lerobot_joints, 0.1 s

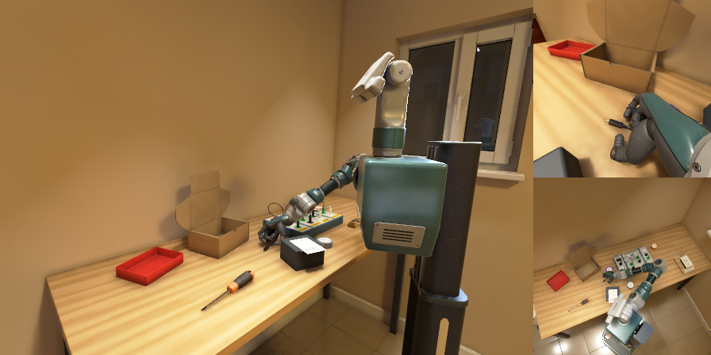R joints 47 91 -81 129 29 -24 95, 413 -233 16, 9 50 -86, 98 -18 0, 20, tips 17 22 106, 17 72 108, 7 44 74, -10 40 66, -21 39 60. Torso joints 673. Base. Camera 170 722 453, 26 -95 -16, -96 -27 2
{"j1.pos": 46.9, "j2.pos": 90.9, "j3.pos": -81.1, "j4.pos": 129.4, "j5.pos": 28.6, "j6.pos": -23.7, "j7.pos": 94.5, "grip.pos": 21, "thumb_x.pos": 16.7, "thumb_y.pos": 22.4, "thumb_z.pos": 106.0, "index_x.pos": 16.6, "index_y.pos": 71.7, "index_z.pos": 107.6, "middle_x.pos": 6.6, "middle_y.pos": 43.9, "middle_z.pos": 74.1, "ring_x.pos": -9.7, "ring_y.pos": 40.2, "ring_z.pos": 66.1, "little_x.pos": -21.3, "little_y.pos": 39.1, "little_z.pos": 59.7, "t1.pos": 672.9, "forward.pos": 0.0, "left.pos": 0.0, "turn_left.pos": 0.0}

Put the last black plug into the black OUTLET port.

{"j1.pos": 45.6, "j2.pos": 88.3, "j3.pos": -82.2, "j4.pos": 128.8, "j5.pos": 21.1, "j6.pos": -24.7, "j7.pos": 101.0, "grip.pos": 19, "thumb_x.pos": 16.7, "thumb_y.pos": 24.4, "thumb_z.pos": 106.0, "index_x.pos": 16.7, "index_y.pos": 68.8, "index_z.pos": 107.6, "middle_x.pos": 6.5, "middle_y.pos": 43.9, "middle_z.pos": 74.3, "ring_x.pos": -9.8, "ring_y.pos": 40.2, "ring_z.pos": 66.2, "little_x.pos": -21.1, "little_y.pos": 39.1, "little_z.pos": 59.9, "t1.pos": 672.7, "forward.pos": 0.0, "left.pos": 0.0, "turn_left.pos": 0.0}
